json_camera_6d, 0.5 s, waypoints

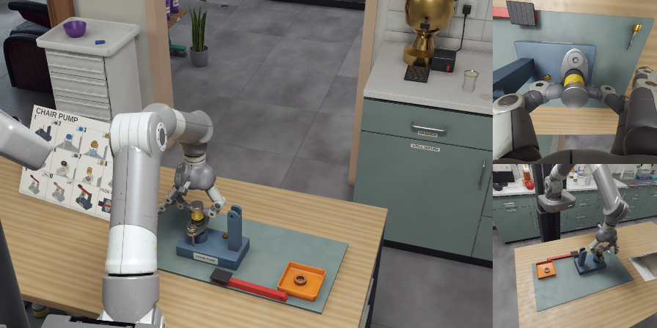R -140 138 1859, 0 83 55, -93 -20 30, 28, tips 0 -28 158, 30 106 171, 0 23 160, -30 95 176. Camera 1285, -1 -83 -55
{"arm": {"position": [-0.140, 0.138, 1.859], "rotation": [-0.359, 0.515, -0.779, -0.934, -0.201, 0.297], "gripper": 0.028, "thumb": [0.000, -0.028, 0.158], "index": [0.030, 0.106, 0.171], "middle": [0.000, 0.023, 0.160], "ring": [-0.030, 0.095, 0.176]}}

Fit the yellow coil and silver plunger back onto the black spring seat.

{"arm": {"position": [-0.140, 0.140, 1.860], "rotation": [-0.358, 0.517, -0.777, -0.934, -0.201, 0.296], "gripper": 0.013, "thumb": [0.000, -0.020, 0.154], "index": [0.030, 0.108, 0.170], "middle": [0.000, 0.010, 0.154], "ring": [-0.030, 0.095, 0.176]}}
